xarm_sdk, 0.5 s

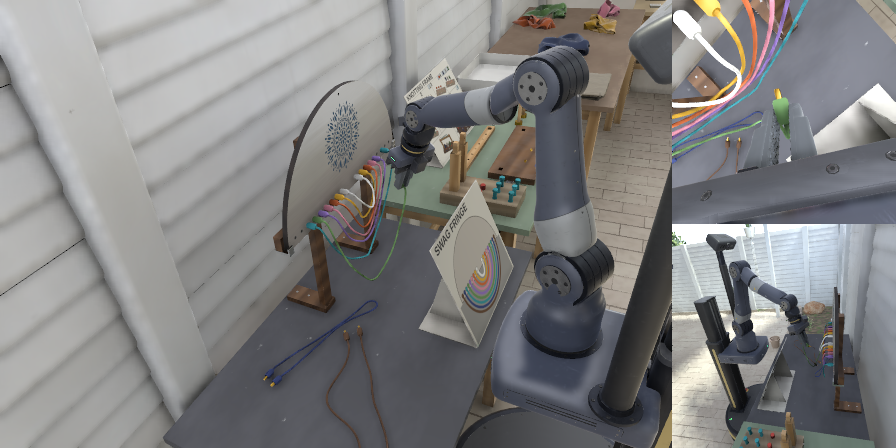R 504 -196 337, 32 -12 -94, -47 -88 -5, 13. Base. Camera 28 868 1040, 45 -69 -57, -87 -48 -10
arm.set_servo_cartesian([503.9, -195.7, 337.4, -176.9, -20.0, -29.3])
arm.set_gripper_position(99)
base.move(0.0, 0.0, 0.0)

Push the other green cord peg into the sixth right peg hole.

arm.set_servo_cartesian([552.5, -300.7, 350.2, -178.0, -23.9, -9.2])
arm.set_gripper_position(0)
base.move(0.1, 0.0, 0.0)
